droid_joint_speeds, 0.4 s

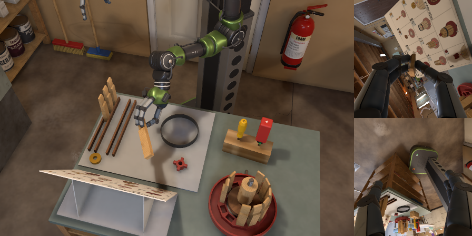R joints 40 0 114 36 -102 144, 389 -379 231, -19 25 -95, -96 -27 12, 126, tips 0 -75 146, 12 74 147, -12 74 147. L joints 7 -12 116 -30 -78 4, 533 381 266, 83 46 -30, -46 28 -84, 6, tips 0 10 145, 12 -13 146, -12 -12 146. Torso joints 837. Base. Camera 802 1046 1233, -32 -51 -80, -85 52 0

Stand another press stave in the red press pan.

[0.00, 0.00, 0.00, 0.00, 0.00, 0.00, 0.00, 0.000, 0.000, 0.000, 0.000, 0.000, 0.000, 0.000, 0.000, 0.000, 0.41, 0.03, 0.15, -0.09, -0.23, -1.58, 1.00, 0.000, 0.000, 0.000, 0.000, 0.000, 0.000, 0.000, 0.000, 0.000, 0.000, 0.000, 0.000, 0.000]
